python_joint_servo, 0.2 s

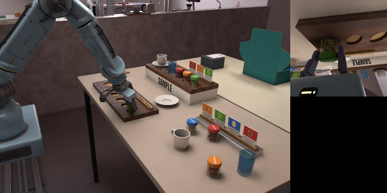R joints 28 36 25 120 -49 10 23, 557 -56 53, 36 7 -93, -16 99 1, 49. Torso joints 527. Base. Camera 181 -977 542, 40 81 -42, 89 -45 0
arm.servo_j([0.489, 0.626, 0.428, 2.098, -0.859, 0.180, 0.404])
arm.gripper.move(0.049)
torso.move(0.527)
base.move(0.000, 0.000, 0.000)

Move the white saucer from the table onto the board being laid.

arm.servo_j([0.485, 0.621, 0.428, 2.101, -0.856, 0.181, 0.408])
